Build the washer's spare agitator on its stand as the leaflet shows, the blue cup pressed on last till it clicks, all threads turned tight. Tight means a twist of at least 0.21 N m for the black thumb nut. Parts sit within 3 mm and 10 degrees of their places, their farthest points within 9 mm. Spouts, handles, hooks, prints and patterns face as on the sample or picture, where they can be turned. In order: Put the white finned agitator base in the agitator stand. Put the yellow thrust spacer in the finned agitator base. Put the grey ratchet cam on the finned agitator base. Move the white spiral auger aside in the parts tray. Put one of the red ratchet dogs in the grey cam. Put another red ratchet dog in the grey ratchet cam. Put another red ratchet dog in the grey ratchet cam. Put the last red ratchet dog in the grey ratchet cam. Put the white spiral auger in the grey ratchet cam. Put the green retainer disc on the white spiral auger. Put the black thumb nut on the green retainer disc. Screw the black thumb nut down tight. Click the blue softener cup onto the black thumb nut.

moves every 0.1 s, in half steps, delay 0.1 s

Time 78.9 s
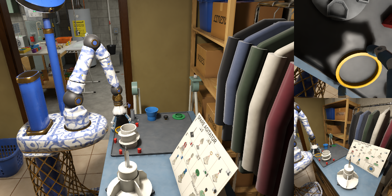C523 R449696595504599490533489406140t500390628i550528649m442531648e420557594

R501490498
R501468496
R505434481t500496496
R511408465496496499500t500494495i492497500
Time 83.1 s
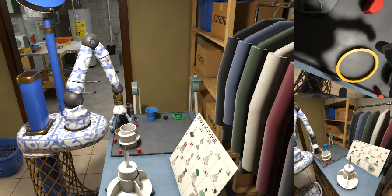C523 R450694590502599486517486402143t500389626i563536647m437536647e418556594

R500510500
hold
R500500500
hold
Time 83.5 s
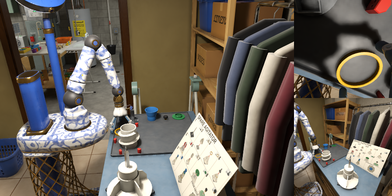C523 R450697590503599486517486402143t500389626i563536647m437536647e421558595

Ri495498500m504497500
Ri489494502m511494502
Ri489494502m511494502
Ri489494502m511494502
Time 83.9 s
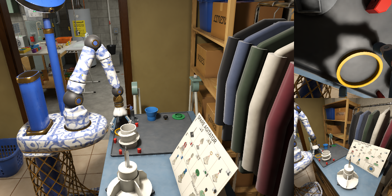C523 R450697590503599486517486402143t500389626i557533648m443533648e421558595

Ri489494501m511494501
Ri489494501
Ri489494501
Rm510495501
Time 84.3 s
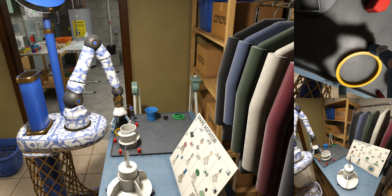C523 R450696590503599486517486402140t500389626i552529649m445531648e420558595

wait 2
R500484500
R501464498i490496500
R504436485502498501500i491498500m510498501
R504450483i491497500m505498500
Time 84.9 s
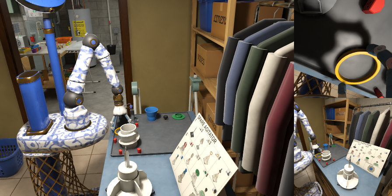C523 R451693590503599486517486402134t500389626i550527649m451527649e417555593

R500478490i493497500
Ri496497500m501499500
hold
hold
